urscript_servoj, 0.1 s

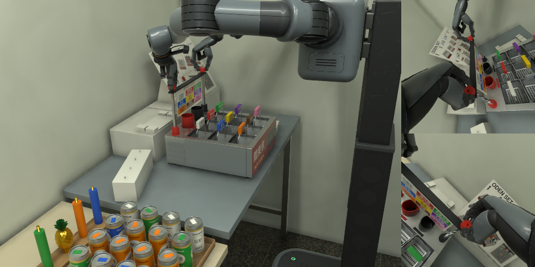R joints 50 76 -60 120 50 -58 57, 591 -207 329, 0 0 -100, 99 16 0, 18, tips 18 30 123, 25 64 124, 6 63 124, -13 42 57. L joints 86 60 -89 101 107 -38 -18, 597 64 328, 0 1 -100, -36 93 0, 17, tips 17 -31 123, 25 -65 124, 6 -64 123, -14 -42 57. Torso joints 785. Base. Camera -81 1285 741, 39 -83 -40, -91 -40 -5
servoj([0.8803, 1.3217, -1.0475, 2.0973, 0.8696, -1.0065, 0.9936]) # right
rq_move(208) # right
set_thumb([0.018, 0.030, 0.123]) # right
set_index([0.025, 0.064, 0.124]) # right
set_middle([0.006, 0.063, 0.124]) # right
set_ring([-0.013, 0.042, 0.057]) # right
servoj([1.5064, 1.0528, -1.5605, 1.7704, 1.8715, -0.6706, -0.3190]) # left
rq_move(209) # left
set_thumb([0.017, -0.031, 0.123]) # left
set_index([0.025, -0.065, 0.124]) # left
set_middle([0.006, -0.064, 0.123]) # left
set_ring([-0.014, -0.042, 0.057]) # left
set_torso([0.785])
set_base([0.000, 0.000, 0.0000])

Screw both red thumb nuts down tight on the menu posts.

servoj([0.9072, 1.2422, -1.0817, 2.0927, 0.7367, -1.2484, 1.3391]) # right
rq_move(247) # right
set_thumb([0.021, 0.059, 0.111]) # right
set_index([0.024, 0.050, 0.119]) # right
set_middle([0.006, 0.050, 0.118]) # right
servoj([1.3280, 0.9287, -1.2666, 1.5523, 2.0264, -1.0215, -0.8533]) # left
rq_move(249) # left
set_thumb([0.020, -0.060, 0.111]) # left
set_index([0.024, -0.048, 0.118]) # left
set_middle([0.006, -0.052, 0.118]) # left
set_ring([-0.013, -0.042, 0.057]) # left
set_torso([0.786])
set_base([0.000, 0.000, -0.0003])
